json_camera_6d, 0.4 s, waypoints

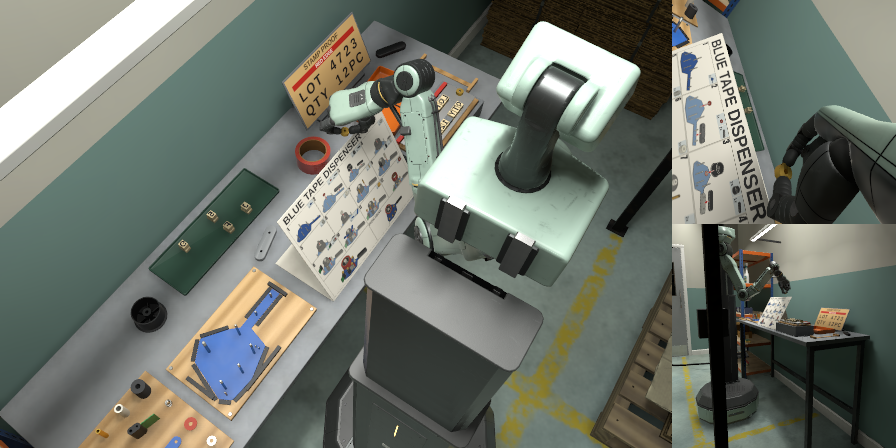R 20 -227 1463, -10 26 96, -99 3 -11, 6, tips 23 38 128, 24 74 130, 8 54 77, -14 51 68. Base. Camera 2296, -2 -50 -87
{"arm": {"position": [0.020, -0.227, 1.463], "rotation": [0.055, 0.966, -0.252, -0.993, 0.028, -0.112], "gripper": 0.006, "thumb": [0.023, 0.038, 0.128], "index": [0.024, 0.074, 0.130], "middle": [0.008, 0.054, 0.077], "ring": [-0.014, 0.051, 0.068]}, "base": [0.000, 0.000, 0.000]}

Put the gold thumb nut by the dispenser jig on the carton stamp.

{"arm": {"position": [0.153, -0.288, 1.504], "rotation": [-0.028, 0.941, -0.337, -1.000, -0.030, 0.000], "gripper": 0.000, "thumb": [0.023, 0.042, 0.126], "index": [0.025, 0.070, 0.128], "middle": [0.008, 0.054, 0.077], "ring": [-0.014, 0.051, 0.068]}, "base": [0.000, 0.000, 0.000]}
